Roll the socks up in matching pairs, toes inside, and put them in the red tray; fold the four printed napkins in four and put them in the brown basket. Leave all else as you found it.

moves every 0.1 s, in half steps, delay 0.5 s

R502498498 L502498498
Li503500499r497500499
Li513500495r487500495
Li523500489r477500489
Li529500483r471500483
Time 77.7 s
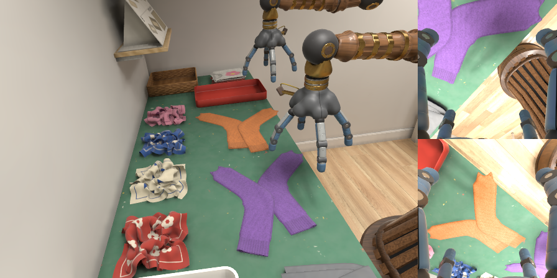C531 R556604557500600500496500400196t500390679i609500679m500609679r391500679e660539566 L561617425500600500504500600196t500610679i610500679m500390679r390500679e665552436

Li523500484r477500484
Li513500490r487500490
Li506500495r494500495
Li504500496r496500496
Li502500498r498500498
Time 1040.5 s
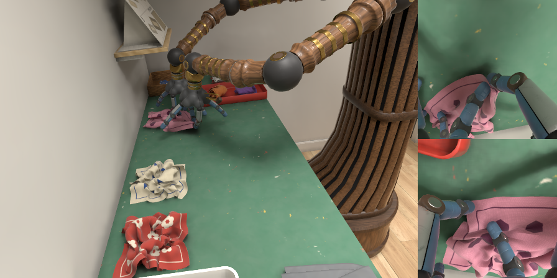C531 R446655579492600500457496410034t500458679i640500661m500512679r360500661e523541642 L468646526488599509535513407000t500512680i646500657m500495672r354500657e544565441

Rt500509504
hold
Rt500505502
hold
hold
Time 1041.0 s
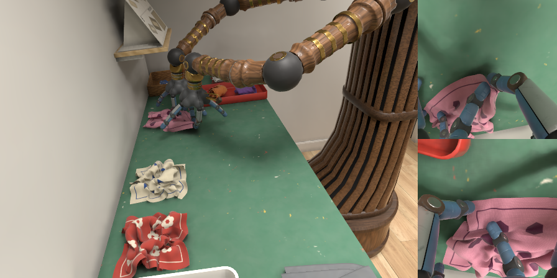C531 R446655579492600500457496410033t500459678i640500661m500512679r360500661e523541643 L468646526488599509535513407000t500512680i646500657m500495672r354500657e544565441

hold
hold
hold
hold
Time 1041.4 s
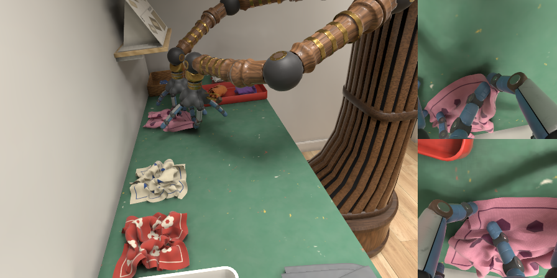C531 R446654580492600501457498410029t500464682i640500661m500512679r360500661e523541642 L468646526488599509535513407000t500512680i646500657m500495672r354500657e544565441

hold
R500510494
hold
hold
R500508496
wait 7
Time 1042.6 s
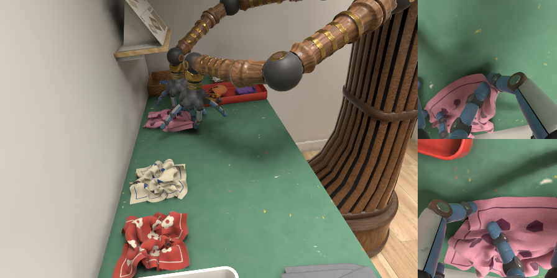C531 R446654580493600501457498410029t500463682i640500661m500512679r360500661e523541642 L468646526488599509535513407000t500512680i646500657m500495672r354500657e544565441

hold
hold
hold
hold
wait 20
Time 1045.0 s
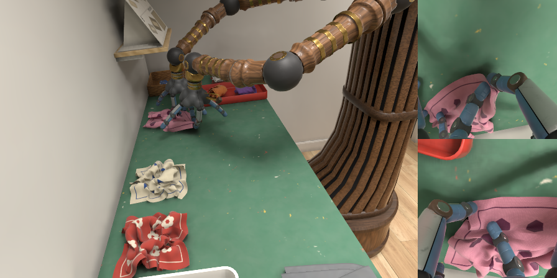C531 R446654580493600501457498410029t500463682i640500661m500512679r360500661e523541642 L468646526488599509535513407000t500512680i646500657m500495672r354500657e544565441

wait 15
Rt500516498
Rt500511501
hold
R502510494
hold
hold
hold
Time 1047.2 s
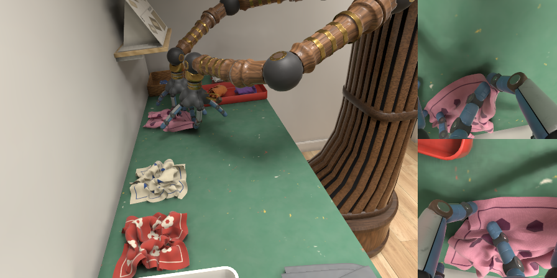C531 R445654580492600501457498410023t500469682i640500661m500512679r360500661e523541642 L468646526488599509535513407000t500512680i646500657m500495672r354500657e544565441

hold
hold
hold
hold
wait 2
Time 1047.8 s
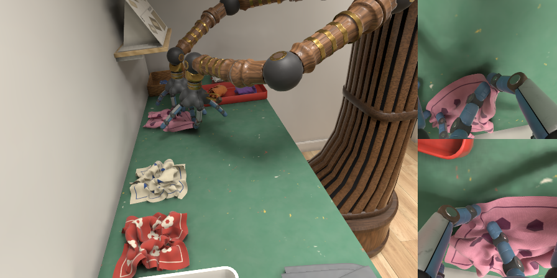C531 R445653580492600501457498410022t500471684i640500661m500512679r360500661e523541642 L468646526488599509535513407000t500512680i646500657m500495672r354500657e544565441

hold
hold
hold
hold
hold
R502510494
R502508494
Rt500504499
hold
R502508496
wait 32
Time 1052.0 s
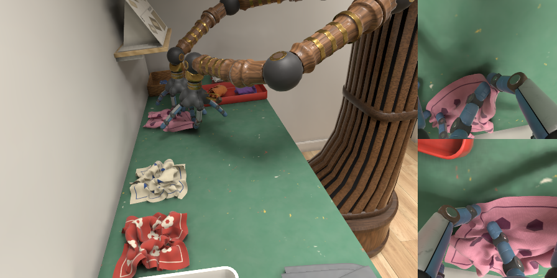C531 R445653580492600501457497410022t500471684i640500661m500512679r360500661e523541642 L468646526488599509535513407000t500512680i646500657m500495672r354500657e544565441

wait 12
R508496496
R512486495
R510484499
hold
hold
hold
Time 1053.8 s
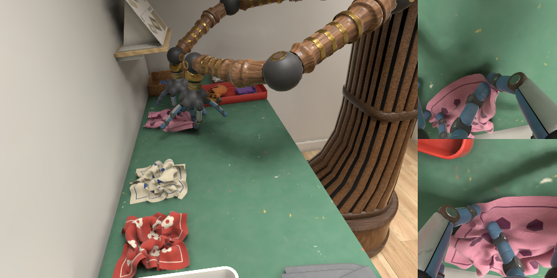C531 R446653580492600500457497410021t500472684i640500661m500512679r360500661e523540643 L468646526488599509535513407000t500512680i646500657m500495672r354500657e544565441

hold
hold
hold
hold
